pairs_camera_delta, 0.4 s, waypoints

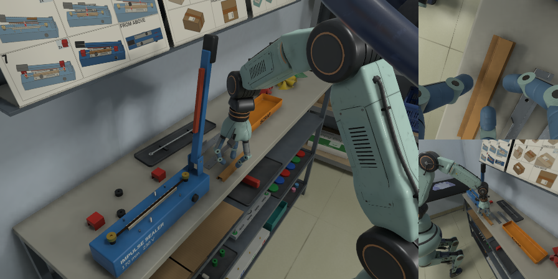R 70 62 974, -9 84 53, -72 -43 55, 36, tips 0 -26 147, 23 13 147, -22 13 147. Base. Camera 1489, 1 -82 -57

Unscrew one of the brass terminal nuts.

position x=-15 y=+20 z=-90 rotation rx=+8.0 ry=+18.9 rz=+14.4 grip=-20 thumb thumb_x=+0 thumb_y=+11 thumb_z=-4 index index_x=-14 index_y=-8 index_z=-6 middle middle_x=+14 middle_y=-8 middle_z=-6 | base forward=+0 left=+0 turn_left=+0.0
